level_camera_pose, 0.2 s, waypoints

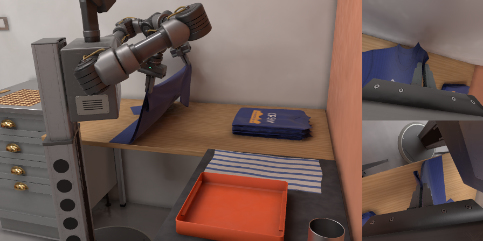R -152 374 1487, -23 96 13, -92 -26 30, 5. L 24 373 2070, 40 89 24, 90 -33 -28, 6. Base. Camera 628, -1 33 94, 100 4 0
R462594622477596513408474530005 L506593767540589524590467472006 B500500500

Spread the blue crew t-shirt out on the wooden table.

R464596621476596513408473530007 L508595767539589525590468471007
